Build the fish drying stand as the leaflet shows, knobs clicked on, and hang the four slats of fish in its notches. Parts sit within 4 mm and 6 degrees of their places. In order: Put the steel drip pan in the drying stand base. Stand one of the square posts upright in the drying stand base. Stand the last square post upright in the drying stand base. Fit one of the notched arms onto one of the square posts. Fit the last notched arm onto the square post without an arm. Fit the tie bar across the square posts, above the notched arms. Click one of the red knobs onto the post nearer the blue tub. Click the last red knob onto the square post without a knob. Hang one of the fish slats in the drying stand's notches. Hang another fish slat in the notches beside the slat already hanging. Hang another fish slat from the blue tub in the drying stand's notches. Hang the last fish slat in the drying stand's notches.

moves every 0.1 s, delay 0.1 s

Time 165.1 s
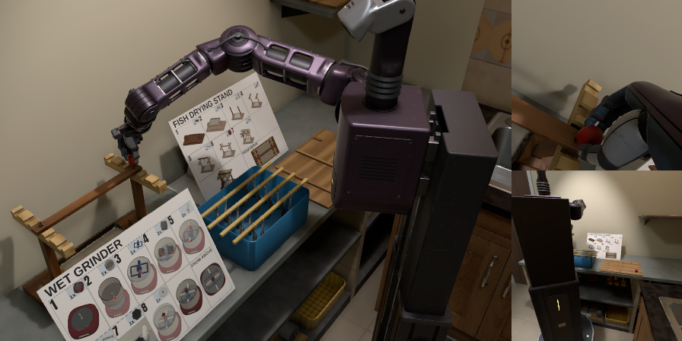C537 R423697528508599493435510575017t513523604i521553605m505554606r492536547l482535543e492629544

R501509498
R501508499
R501507499
hold
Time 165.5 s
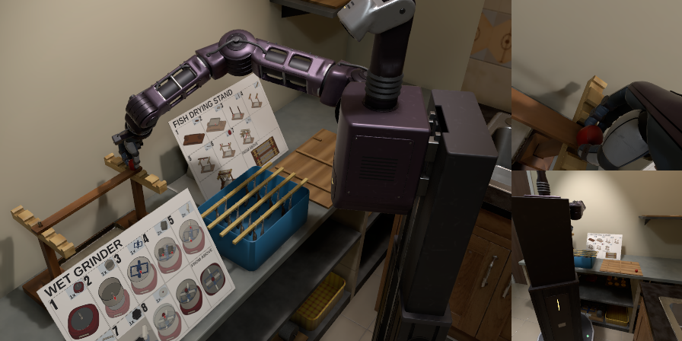C537 R423700528508599493435510575017t513523604i521553605m505554606r492536547l482535543e492631543

R501498499
R501494499
R500494499
hold
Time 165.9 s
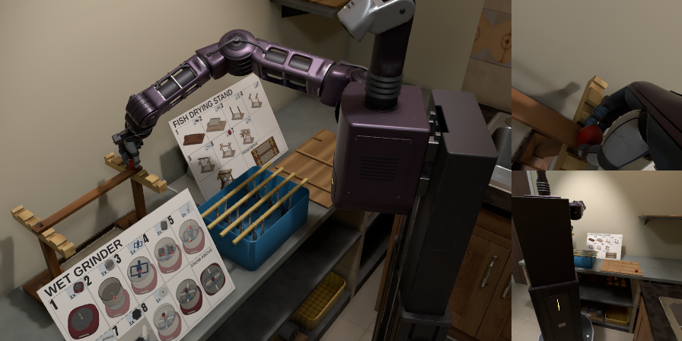C537 R423700528508599493435510575017t513523604i521553605m505554606r492536547l482535543e492631543

hold
hold
hold
R501500499
R502501498501500500500t501510497i498496499m500495498
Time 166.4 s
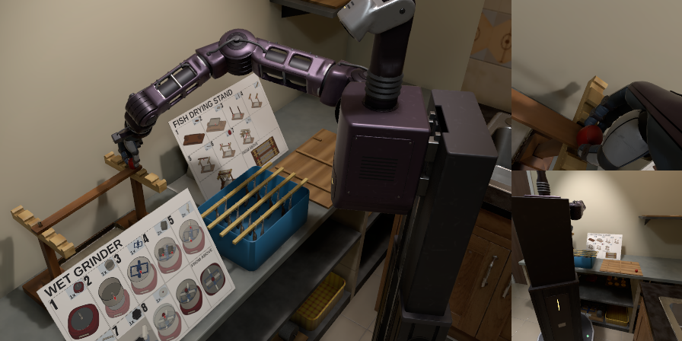C537 R423699528508599493435510575017t513523604i521553605m505554606r492536547l482535543e492631543

Rt500503499i499499499m500498499
Rt500499500i500501500m500501500
Rt500497500i501503500m500503500
Rt500495500i501505500m500505500
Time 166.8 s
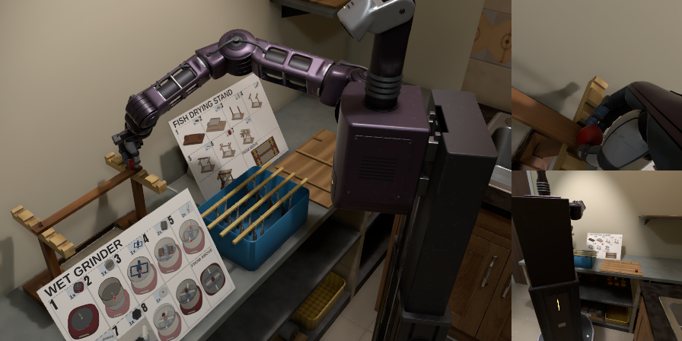C537 R423700527508599494435510575021t513522604i520555606m505555606r492536547l482535543e492631543

Rt500492500i500509500m500509499r500499504l500499503
Rt500496500i499506500m500506499r500499503
Rr500498506l501498505
R501498499r500500503l500500503
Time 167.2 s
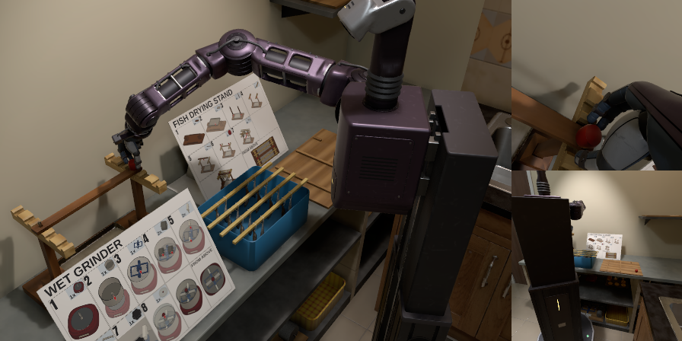C537 R423699527508599494435510575035t513516604i520563606m505563605r492535550l482534545e492631543

R501487499r500500503l500500502
R504475502m501499500r500500502l500500501e506483505
R517474515r500499502l500500501e514478519
R530480528500499499500
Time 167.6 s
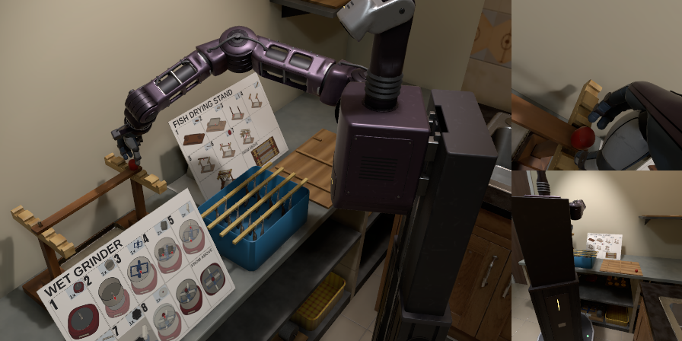C537 R424693528508599494435510575034t513516604i520563606m505563605r492534554l482534548e494625546

R539489539500499498500r500500501l500500501
R542494542501498497500
R542498541l501499501
R542499539501499498500e539496537
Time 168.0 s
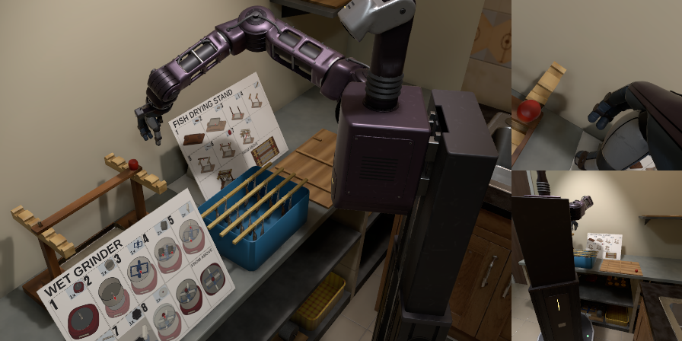C537 R439689544511599495433511574034t513516604i520563606m506562605r492534555l482534549e508621564

R543500539501500498500e542498535
R544501539501500498500e543502532
R545503538500500498500
R546504536500500498500
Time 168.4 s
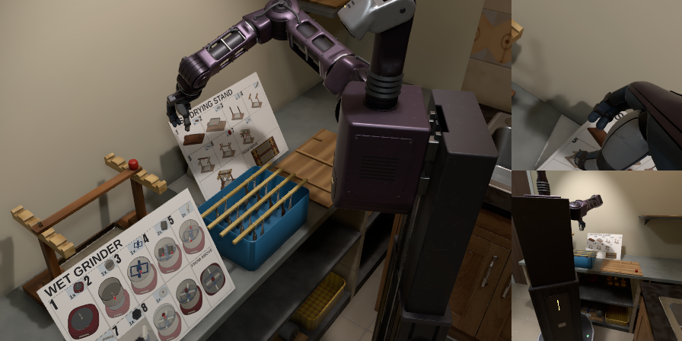C537 R456690561512599496433511573034t513516604i520563606m506562605r492534555l482533550e526622578

R547506534501501498500
R548508532501502499500
R548510531501503499500
R549512529501503499500
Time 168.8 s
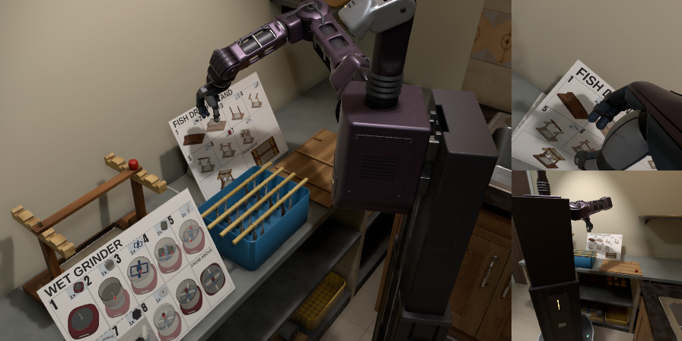C537 R473692574514599496434512574034t513516604i520563606m506562605r492534555l482533550e543628585

R549514528501503499500
R550515527501503500500
R550515527501504500500
R550515527501504500500e558524490
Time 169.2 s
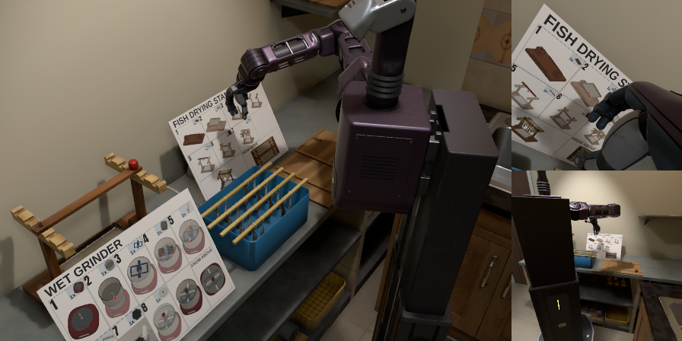C537 R495698587514599496438511577034t513516604i520563606m506562605r492534555l482533550e573647588

R551516527501504500500e553503487
R551515527502504499500e552500484
R550515526501504500500
R549517525501504500500
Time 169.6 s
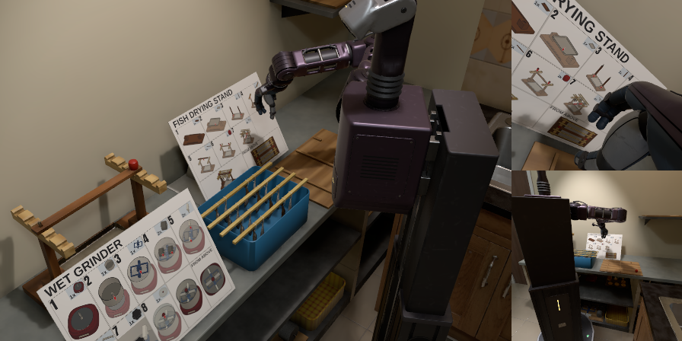C537 R513704597513599497442510580034t513516604i520563606m506562605r492534555l482533550e589649584

R550519524501504501500
R550520523501503501500e538505475
R550521522501503501500e535506474
R549521521501502501500e528506476
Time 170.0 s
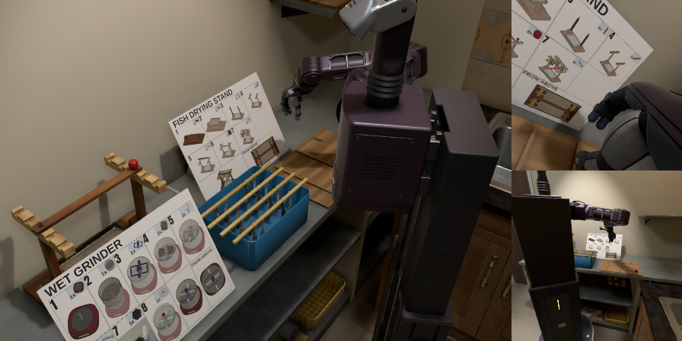C537 R534711608512599497446509583034t513516604i520563606m506562605r492534555l482533550e606651574

R549521521501502501500
R550523520501502502500
R550524519501502502500
R549524517501502502500e513502485
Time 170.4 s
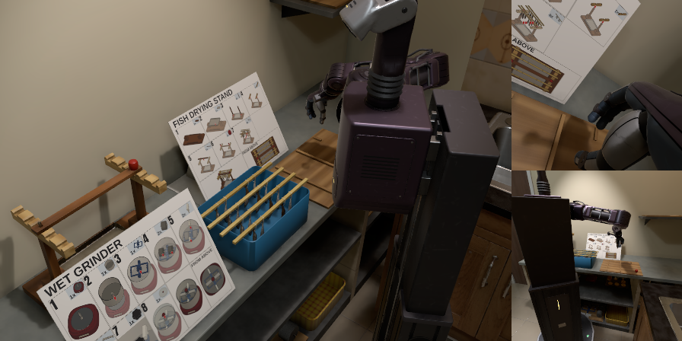C537 R557722618509600498448506585034t513516604i520563606m506562605r492534555l482533550e619652563

R548525517501502502500
R548527516501502503500
R548528515501501503500
R547527514501501502500e495497506
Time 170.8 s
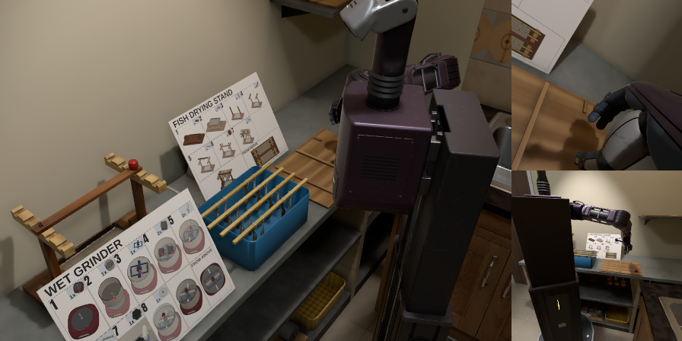C537 R574731624506600498450504586034t513516604i520563606m506562605r492534555l482533550e621652560

R544524513502501502500e499517497
R542523513502501502500e502540485
R537522509502500503500e500550481
R530519506e494546486
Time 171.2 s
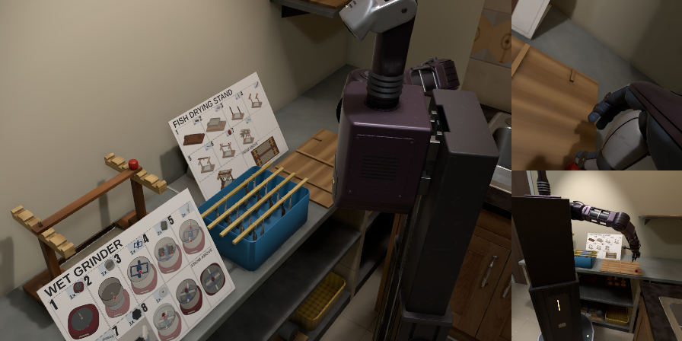C537 R593742630503600500451501587034t513516604i520563606m506562605r492534555l482533550e621658559

R519513503501499501500e492531493
R508506501
R501501500
hold
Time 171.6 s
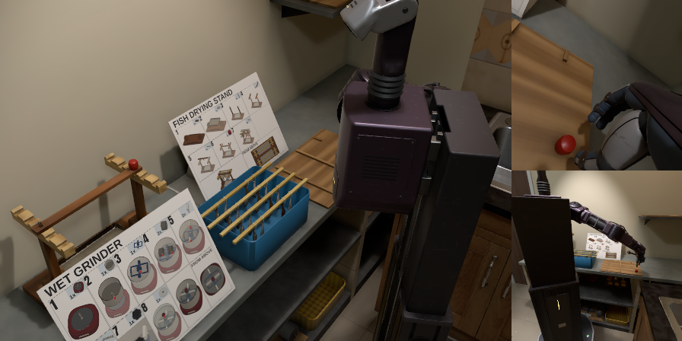C537 R602748632500600501450499587034t513516604i520563606m506562605r492534555l482533550e619671555

hold
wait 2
R497499499
R496499499
hold
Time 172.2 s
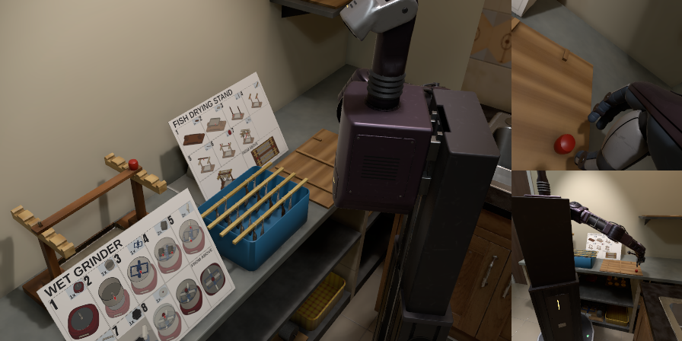C537 R602748632500600501450499587034t513516604i520563606m506562605r492534555l482533550e619671555

hold
hold
R498505499
R498512499
R497517499499500500500
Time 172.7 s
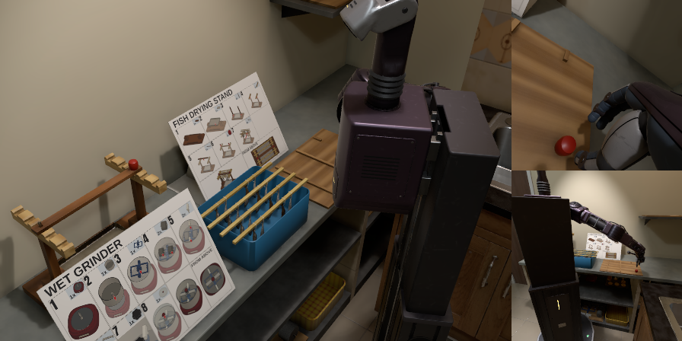C537 R602748632500600501450499587034t513516604i520563606m506562605r492534555l482533550e618672555

R497518500
R497517500
R498516499
R499514499
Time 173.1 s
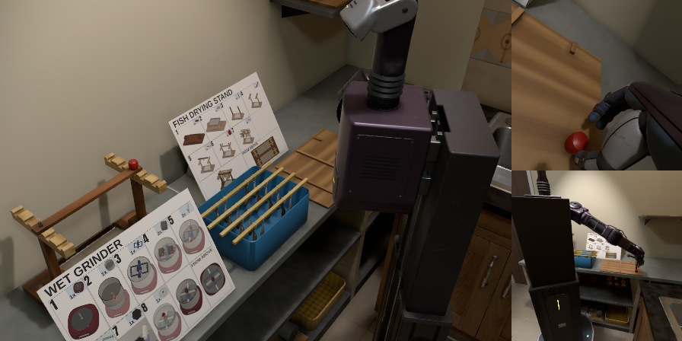C537 R601757633500600500450500587034t513516604i520563606m506562605r492534555l482533550e612680556

R499513499
R499508499
hold
hold
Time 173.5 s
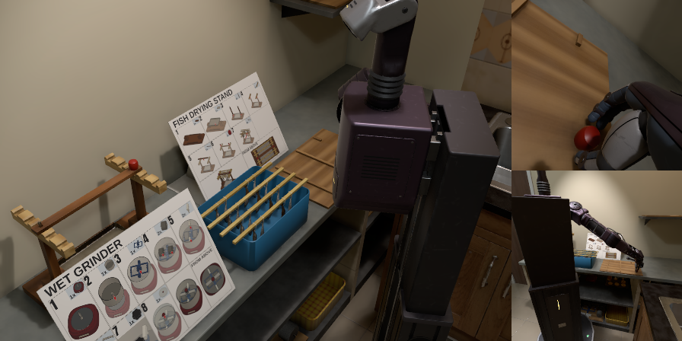C537 R601761633500600500450500587034t513516604i520563606m506562605r492534555l482533550e609683557

Rt500505500i500494500m500496500
hold
Ri500494500m500496500
Rt500504500i500494500m500496500
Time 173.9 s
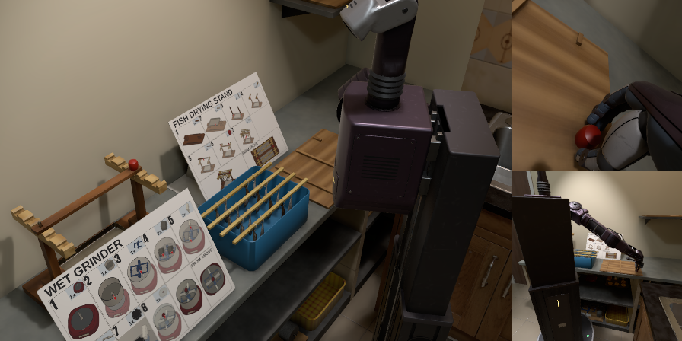C537 R601761633500600500450500587027t513519604i520558606m506559605r492534555l482533550e609683557

Rt500504500i500494500m500496500
Rt500499500i500499499m500496500
Rm500498500
Rt500506499i499496499
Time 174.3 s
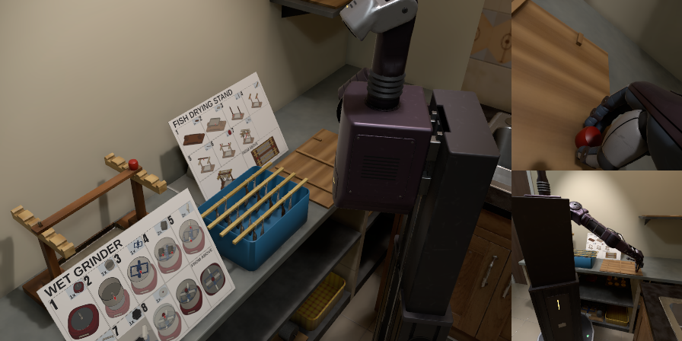C537 R601761633500600500450500587022t513520605i520554606m506555605r492534555l482533550e609683557

Rt501512498i499493499m499498499r500500498l500500498
R498499499i499494499
R498498499i499494499m500497499r500500497l501500498
R499491499m500496499l501500498
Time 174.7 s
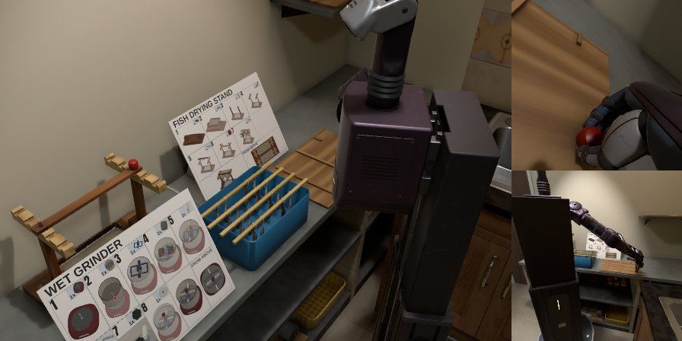C537 R601761633500600500450500587019t513523605i520553605m505555605r492534554l482533548e609683557

R499483499i499494499r500500498
R499473499i499494498r500500498l500500498
R499468498r500500498l500500498e520471499
R499471498t500510497i499494498r500500498
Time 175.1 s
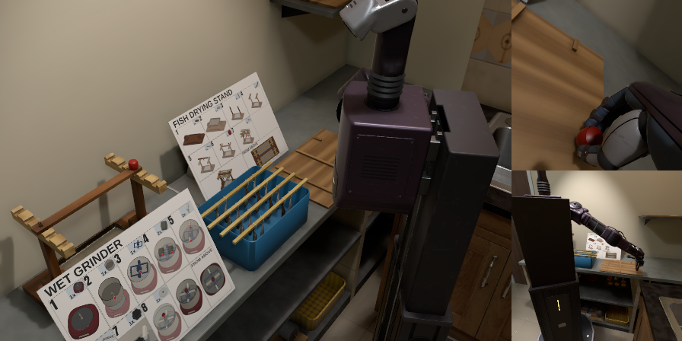C537 R601755633500600500450500587018t513522605i520552606m505554605r492534551l483533546e614678556

R498478498r500500498l500501498
R498487499t500511497r500501498
R498495499t501511497i499494498m500496498
Rl500501499
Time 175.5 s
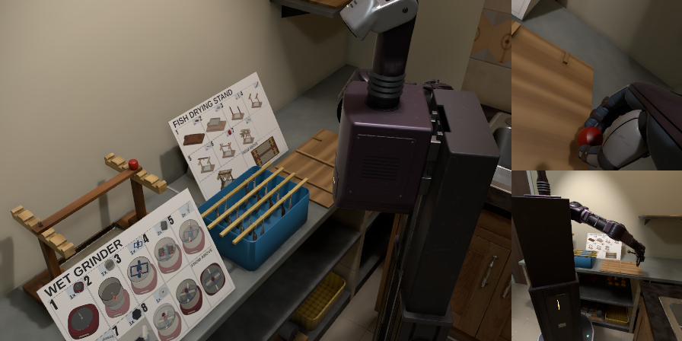C537 R601746632500600500450500587018t512522604i520552605m505554605r492534549l482534544e619669556

Ri499493498r499501499
Rt501512497
R499499499 B501503500
Rr500501499 B503510500
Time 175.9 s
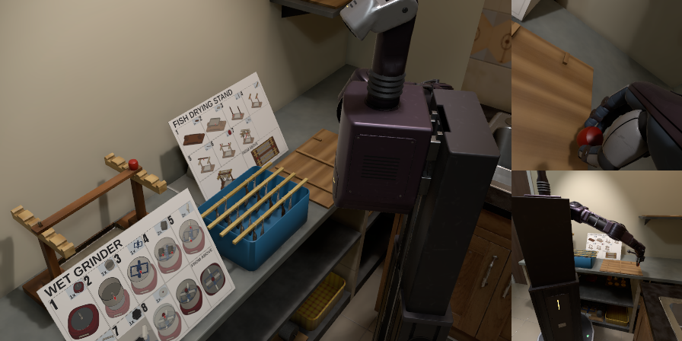C537 R601746632500600500450500587018t512522604i520552605m505554605r491535548l482535543e619669555

B505521500
B508533500
B511544500
B514552500
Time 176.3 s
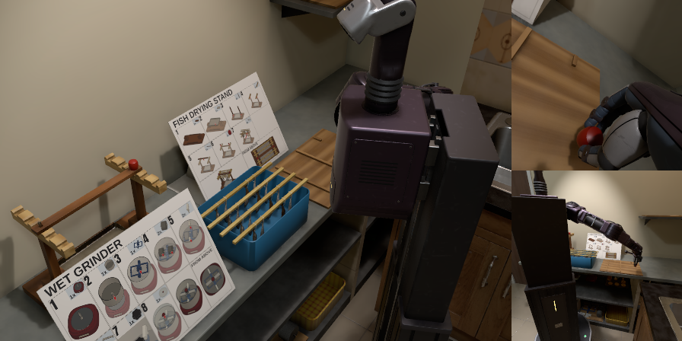C537 R597747623500600500450500587018t512522604i520552605m505554605r491536547l482535543e614669543

B515558499
B516561499
B516564500
B516564500
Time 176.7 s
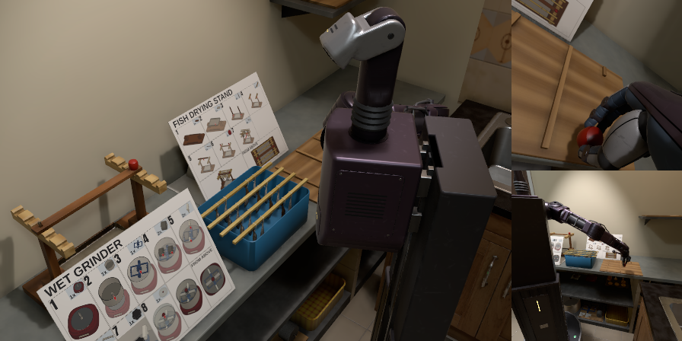C537 R587746599500600500450500587018t512522604i520552605m505554605r491536547l482535543e604669518

B516562500
B515558500
B513550500
B511543499
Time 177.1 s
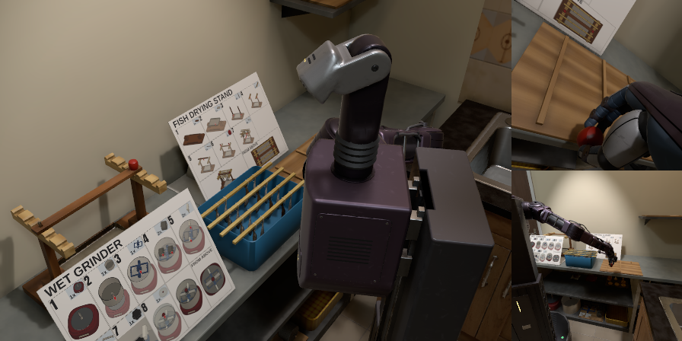C537 R576746573500600500450500587018t512522604i520552605m505554605r491536547l482535543e594669495

B509534499
B505522500
B502511500
hold
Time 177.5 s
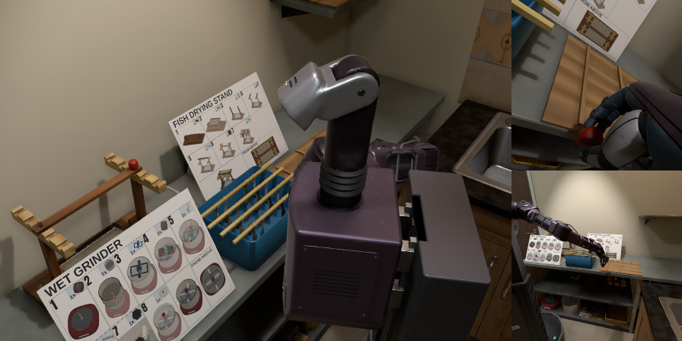C537 R572746562500600501451500587018t512522604i520552605m505554605r491536547l482535543e590670485

hold
hold
Rt502512497i498492497m500496499
hold
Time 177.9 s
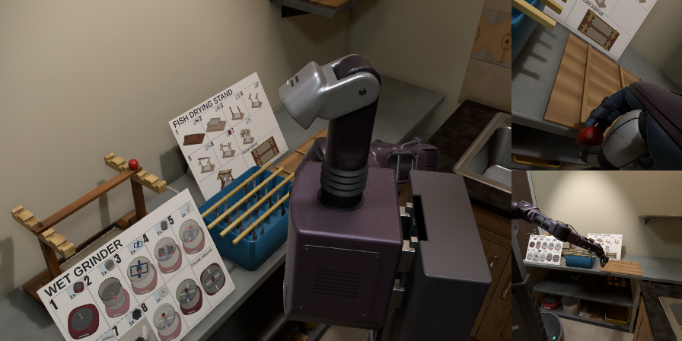C537 R572747562500600500451500587018t512522604i520552605m505554605r491536547l482535543e590669485

hold
hold
hold
hold
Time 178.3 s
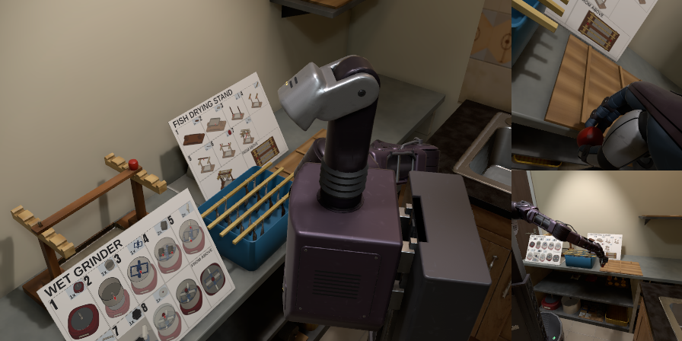C537 R572746562500600500451500587018t512522604i519551605m505554605r491536547l482535543e590669485

hold
R489490497500499499500
R478480496500497499500
R466469494500495498500
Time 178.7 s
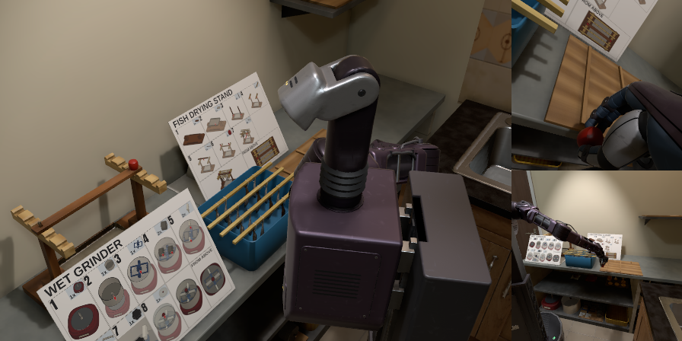C537 R570744561500600500450500586018t512522604i519551605m505554605r491536547l482535543e591664486

R458463493500494498500
R453461491500493498500
R452461491500494499500
R451462489500494499500
